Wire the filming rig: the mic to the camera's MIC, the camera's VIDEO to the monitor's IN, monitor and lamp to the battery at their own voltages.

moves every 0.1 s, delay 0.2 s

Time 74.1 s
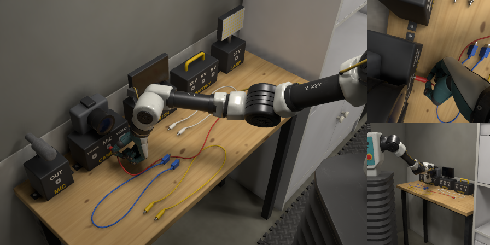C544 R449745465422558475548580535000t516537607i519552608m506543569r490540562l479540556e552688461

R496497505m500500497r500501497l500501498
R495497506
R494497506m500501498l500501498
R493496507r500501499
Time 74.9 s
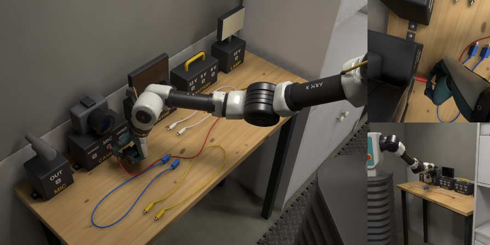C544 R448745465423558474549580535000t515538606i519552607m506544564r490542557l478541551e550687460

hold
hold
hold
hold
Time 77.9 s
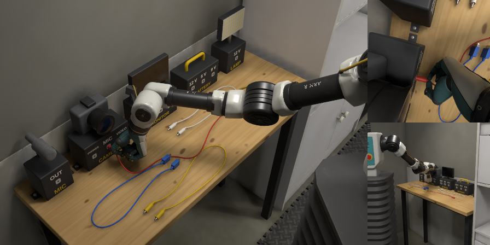C544 R447744467422558475548580535000t515538607i519552608m506545563r490543556l478542551e551687461

Rt504516489
Rt504516490
Rt503510494i502491493m500500502r500499502l500499501
Rt502498498i500505498m500498506r500499503l501499503
Rt501490500i498514500m500497508r500498508l501498507
Rt501488502i498515501m500499508r500499505l501498506
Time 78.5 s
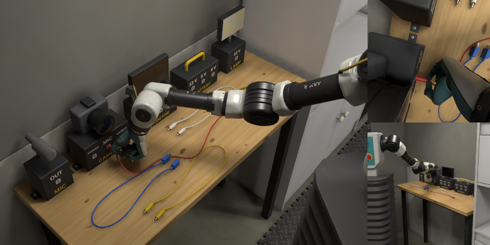C544 R448744466422558475548580535000t516538607i519552608m506545564r490542557l478541552e551687461

Rt500490502i498511501m500500506
Rt500497500i499504500r500500502l500500502
Rl500500502
Ri500499500r500500502
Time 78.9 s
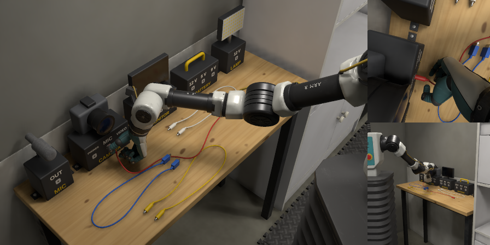C544 R448744466422558475548580535014t517526608i517568608m507543573r490541563l479539558e551687461

hold
R503497500r500499501
R509491503r500499501
R516485506
R522479505
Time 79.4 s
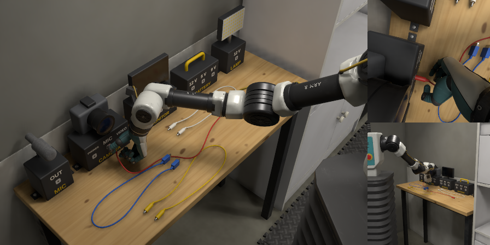C544 R448744466422558475548580535013t517527607i517567608m507543574r490541565l478539560e552688461

R526475501
R532471497501501499500
R538471497501503497500
R542480507502507494500
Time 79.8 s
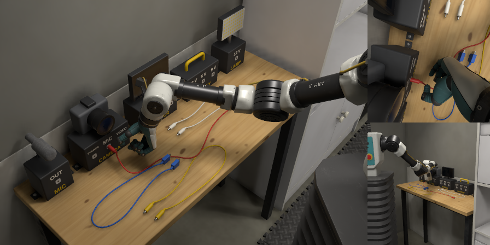C544 R456737468422558475548580535013t517527607i517567608m507543574r490540566l478539560e560690468

R543491519504511491500
R542497526505513489500
R540498528505513488500
R540499528505514488500
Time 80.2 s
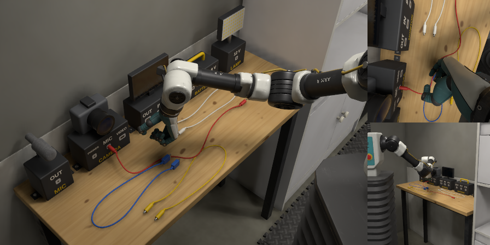C544 R474729472425565485558574533013t517527607i517567608m507543574r490540566l478539560e571689479

R540500528506514488500
R540500528506514489500
R540499529505514489500
R540499528505513488500
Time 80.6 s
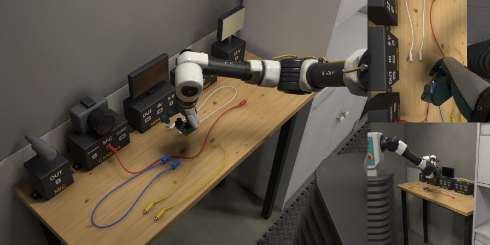C544 R491730485436577505576561525013t517527607i517567608m507543574r490540566l478539560e578683487

R539500527505513488500
R539500528505513489500
R539500528505513489500
R540500528505514488500
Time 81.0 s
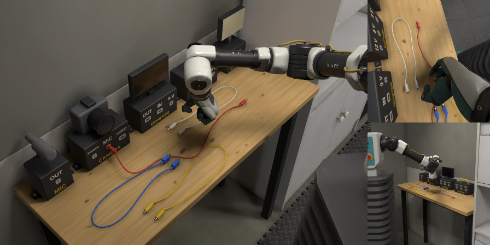C544 R509730498453585522588545512013t517527607i517567608m507543574r490540566l478539560e584676495

R539500528505514488500
R538500528506513488500
R539500528506513488500
R539501528505514489500
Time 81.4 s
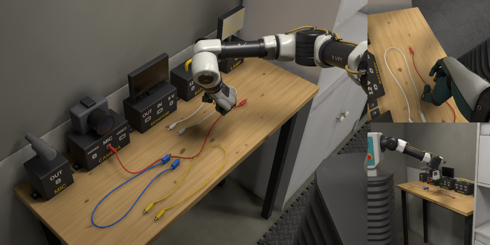C544 R527731512474589536595530496013t517527607i517567608m507543574r490540566l478539560e589668500

R538503528505513489500
R531513524504510491500
R522525517503508494500
R512528509502504496500
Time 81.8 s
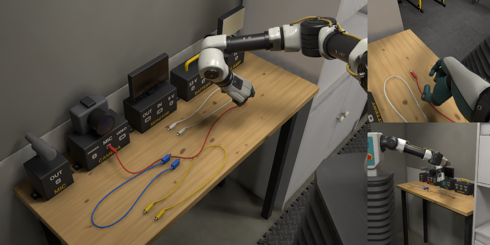C544 R545733525497589546597514479013t517527607i517567608m507543574r490540566l478539560e592662503

R504522503
R500511500
R499503499
hold
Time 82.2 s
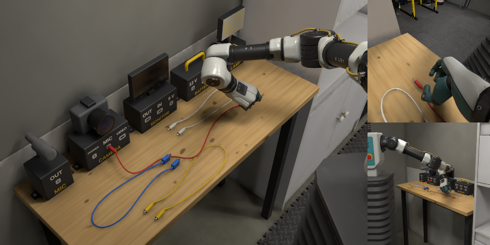C544 R551743530506587549596508473013t517527607i517567608m507543574r490540566l478539560e592671499

hold
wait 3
R499498498
hold
hold
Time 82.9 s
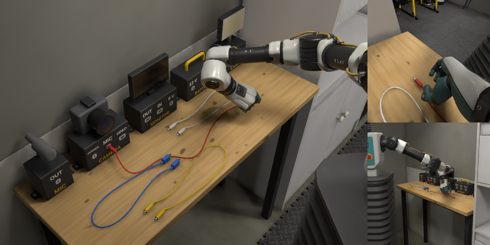C544 R551745531506587549596509473013t517527607i517567608m507543574r490540566l478539560e592672499

R500499499
hold
R501502502
R502507508500501500500
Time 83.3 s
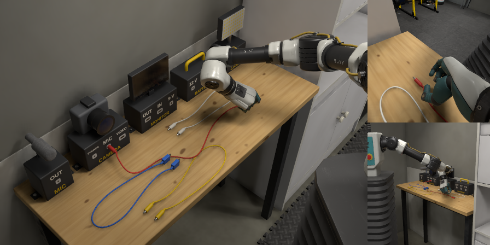C544 R551745530506587549596509473013t517527607i517567608m507543574r490540566l478539560e592672499

R503513512
R503515513
R503515510
R501511505
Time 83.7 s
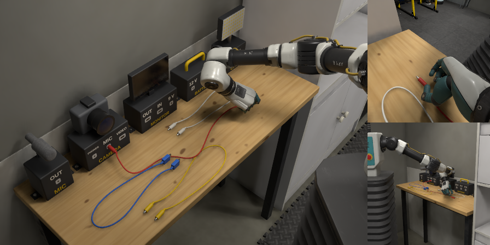C544 R551749534507587548596508472013t517527607i517567608m507543574r490540566l478539560e591674497

R500508502
R500506500
R501505500
hold
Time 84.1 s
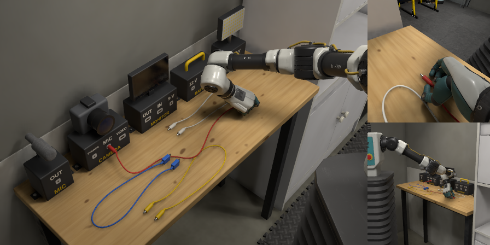C544 R552755537507587549596508472013t517527607i517567608m507543574r490540566l478539560e589678495

R500501499500500501500
hold
Ri499502502
Rt500505500i500497502
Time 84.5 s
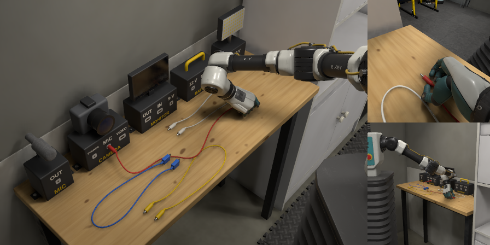C544 R552755537507587549596509472013t517527607i518566606m507543574r490540566l478539560e588678494

R499500499
R499500499i500496501
R499500499t500502500i500496501
R499499499t500502500i500496501
Rt500498500i500496501
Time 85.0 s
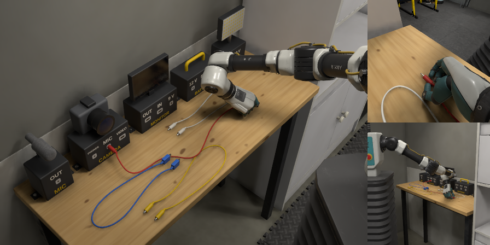C544 R552755537507587548596508472007t517531607i518563607m507543574r490540566l478539560e588678494

Rt500496499i500495500
Ri500495500
Ri500495500
Ri500495500
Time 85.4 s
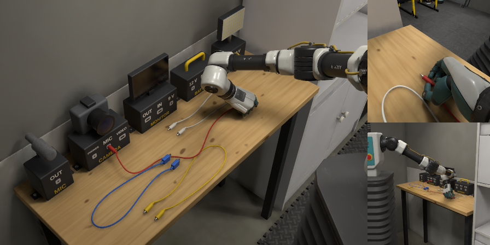C544 R552755537506587549596509472005t517530607i518558608m507543574r490540566l478539560e588678494

Ri500495500
R500499499t501506499i501497498m500500499r500500499l501500499
Rt502511496i502493494m500500497r500500497l501500497
Rt501513495i502491493
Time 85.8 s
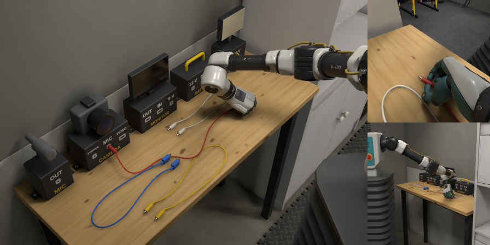C544 R552755537506587548596509472005t517528606i519553608m507543574r490540566l478539560e588678494

Rt501505497i501493495m500500497r500500497l501500497
R501500499t500505497i500491494m500500497r500500497l501500497
Rt501506497i501489493m500500497
R500500498t501507495i503488492m500500497r500500497l500500498
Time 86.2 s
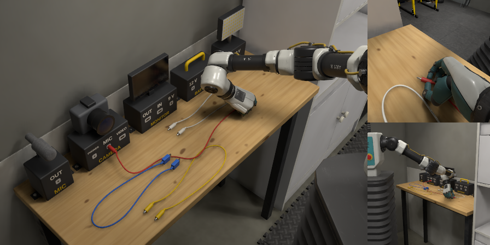C544 R552755537506587549596509472001t518533606i520555608m507543571r490540563l479539557e588678494

R500499498t501509494i503487491m500500497l500500498
Ri503486491m500500497r500501497l500500498
Rm500500497l500501498
Ri503487491
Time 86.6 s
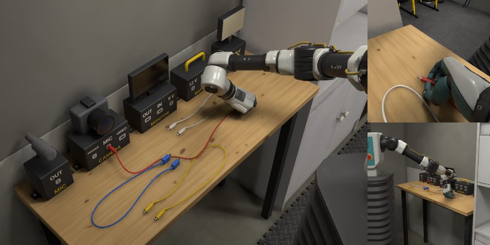C544 R552755537506587549596509472000t518534606i519555608m507543567r490540559l479539554e588678494

hold
R500494498t500510494i503486490m500501499r500501499l500501499
R499485497i503485490
R496473495t501508495i503487491m500501499l500501499
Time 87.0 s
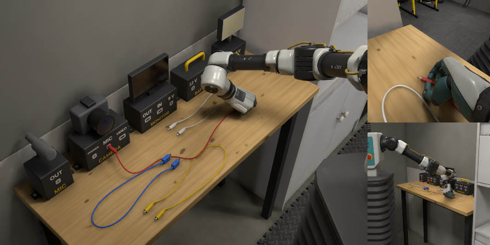C544 R552755537506587549596509472000t518534606i519555608m507543564r490541557l479540552e588678495

R492464490501500501500t500503497i502491494m500501499r499501499l500501499
R486462483501497503500t500502498i502492495
R479466476501493506500t500503497i501490494r500502499
R475471471501490508500t500505496i499489492r500501500
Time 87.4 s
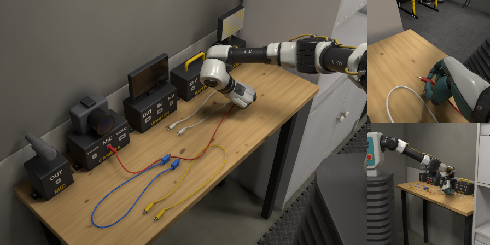C544 R550746535505587549596510472001t518534606i520555608m507545563r490542556l478542551e590672498

R473476469502488510500t501507495i501488491
R474479471502489509500t501505496i501489492
R478483476501491508500t500504496i499490493
R485488484500494505500t500501498i501493495
